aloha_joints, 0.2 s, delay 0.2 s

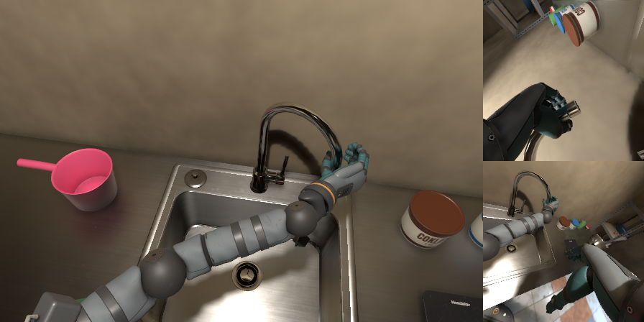R joints 148 15 -86 96 -68 97 -97, 323 29 1296, 0 0 -100, 100 0 0, 96, tips 15 -12 123, 21 106 124, 4 106 125, -13 107 122, -28 104 102. L joints 79 13 -55 39 -6 -37 -22, 773 241 1154, 63 76 -15, -77 64 0, 24, tips 15 -27 124, 21 -66 125, 4 -66 125, -12 -67 122, -27 -69 109. Torso joints 764. Camera 302 -18 1724, 38 51 -77, 81 -59 2
[1.376, 0.220, -0.966, 0.678, -0.112, -0.645, -0.386, 0.25, 0.015, -0.027, 0.124, 0.021, -0.066, 0.125, 0.004, -0.066, 0.125, -0.012, -0.067, 0.122, -0.027, -0.069, 0.109, 2.589, 0.264, -1.500, 1.675, -1.194, 1.694, -1.693, 1.00, 0.015, -0.012, 0.123, 0.021, 0.106, 0.124, 0.004, 0.106, 0.125, -0.013, 0.107, 0.122, -0.028, 0.104, 0.102, 0.764]

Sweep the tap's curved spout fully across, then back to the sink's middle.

[1.278, 0.358, -0.947, 1.046, -0.072, -0.846, -0.409, 0.18, 0.015, -0.033, 0.123, 0.021, -0.066, 0.125, 0.004, -0.066, 0.125, -0.012, -0.067, 0.122, -0.027, -0.069, 0.109, 2.592, 0.263, -1.498, 1.675, -1.192, 1.696, -1.691, 1.00, 0.015, -0.012, 0.123, 0.021, 0.106, 0.124, 0.004, 0.106, 0.125, -0.013, 0.107, 0.122, -0.028, 0.104, 0.102, 0.764]
